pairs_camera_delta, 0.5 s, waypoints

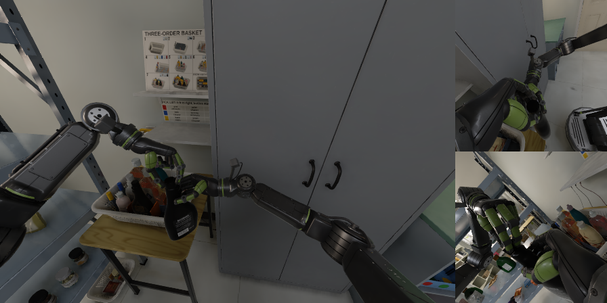R -160 133 462, -77 38 -51, -63 -41 66, 31, tips 15 22 125, 22 67 125, 4 68 126, -12 69 122, -28 69 109. L -164 84 430, 21 96 17, -86 26 -44, 23, tips 15 -27 124, 25 -65 126, 7 -66 125, -10 -40 57, -21 -40 52. Base. Head -7 30. Camera 1437, 0 -87 -50

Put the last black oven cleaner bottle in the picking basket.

R: position x=+0 y=-1 z=+0 grip=+34 thumb thumb_x=+0 thumb_y=-15 thumb_z=+0 index index_x=+0 index_y=+19 index_z=+0 middle middle_x=+0 middle_y=+18 middle_z=-1 ring ring_x=+0 ring_y=+17 ring_z=+0 little little_x=+0 little_y=+20 little_z=+0 | L: position x=+0 y=+0 z=+0 grip=-15 thumb thumb_x=+2 thumb_y=-19 thumb_z=-6 index index_x=-2 index_y=+11 index_z=-3 middle middle_x=-1 middle_y=+11 middle_z=-4 ring ring_x=-1 ring_y=-3 ring_z=-2 little little_x=+0 little_y=+0 little_z=+0 | base forward=+0 left=+0 turn_left=+0.0
